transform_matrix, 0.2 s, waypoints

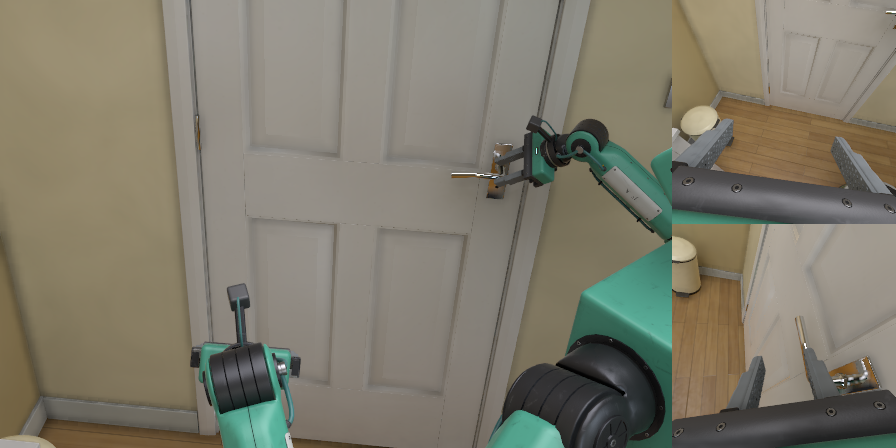R 704 -376 1072, 74 27 -61, 62 -62 48, 44. L 456 438 1162, 68 -44 -59, -60 -80 -9, 110. Camera -248 864 1932, 64 -53 -56, -61 -79 4
right matrix: 0.251 0.622 0.742 0.704 0.734 -0.622 0.273 -0.376 0.631 0.476 -0.612 1.072; gripper: 0.044
left matrix: 0.425 -0.599 0.679 0.456 -0.414 -0.796 -0.442 0.438 0.805 -0.093 -0.586 1.162; gripper: 0.110

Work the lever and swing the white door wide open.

right matrix: 0.301 0.587 0.751 0.728 0.805 -0.579 0.131 -0.374 0.512 0.565 -0.647 1.067
left matrix: 0.432 -0.593 0.680 0.455 -0.420 -0.799 -0.430 0.439 0.798 -0.099 -0.594 1.162
